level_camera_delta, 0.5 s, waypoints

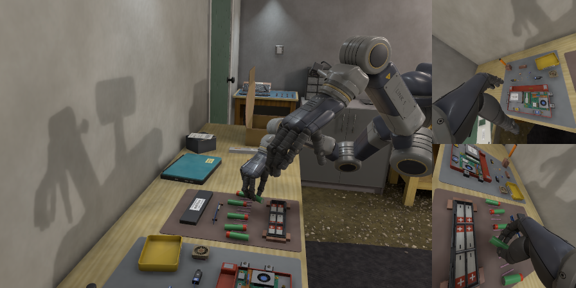R 140 513 1018, 0 100 0, -76 0 -65, 14, tips 15 33 124, 23 61 125, 6 61 125, -10 42 57, -22 41 51. L 163 245 627, 0 100 0, 94 0 35, 96, tips 15 12 123, 21 -106 124, 4 -106 125, -13 -107 122, -28 -104 102. Base. Camera 572, 1 32 95, 100 -2 0

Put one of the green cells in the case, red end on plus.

R549502510500582500487t501510497i499495498m500496498r499501499l501499501 L500500500500500500500 B500500500
